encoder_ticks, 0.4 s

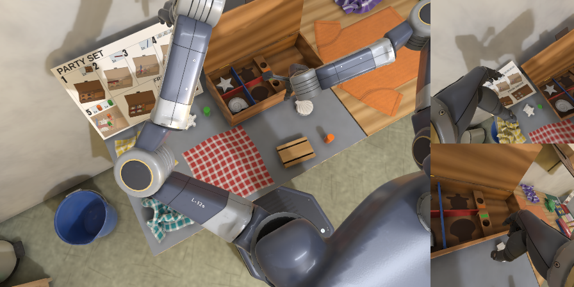R joints 25 95 -108 105 59 -93 126, 475 -139 123, 0 0 -100, 73 -68 1, 47, tips 15 4 124, 15 90 125, 6 43 74, -10 40 66, -21 39 60. L joints 29 104 -56 73 67 -99 39, 590 151 418, 0 0 -100, -100 0 0, 96, tips 15 12 123, 21 -106 124, 4 -106 125, -13 -107 122, -28 -104 102. Torso joints 553. Base. Camera 162 301 946, 29 -14 -95, -47 -88 -1
2334,3132,818,3241,2722,995,3486,47,15,4,124,15,90,125,6,43,74,-10,40,66,-21,39,60,2375,3227,1406,2877,2810,926,2490,96,15,12,123,21,-106,124,4,-106,125,-13,-107,122,-28,-104,102,553,0,0,2048

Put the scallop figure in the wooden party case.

2447,3131,759,3374,2654,1032,3518,50,15,3,124,15,90,125,6,44,73,-10,41,66,-22,39,60,2375,3225,1405,2878,2809,927,2491,96,15,12,123,21,-106,124,4,-106,125,-13,-107,122,-28,-104,102,554,0,0,2048
